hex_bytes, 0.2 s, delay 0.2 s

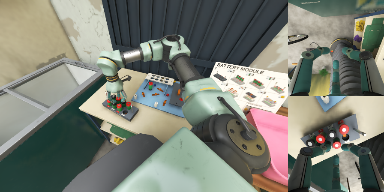R -154 442 387, 0 100 0, 12 0 -99, 33, tips 0 -24 145, 21 13 145, -21 13 146. L -483 329 13, 0 100 0, -5 0 100, 39, tips 0 27 147, 24 -14 146, -24 -14 147. Base. Head -37 47. Camera 1392, 0 73 68, 100 0 0

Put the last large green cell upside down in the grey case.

9D8678848800800800BA38008008008008008008008008007F78087FD800800800B96800800800800800800800800800800800800800800
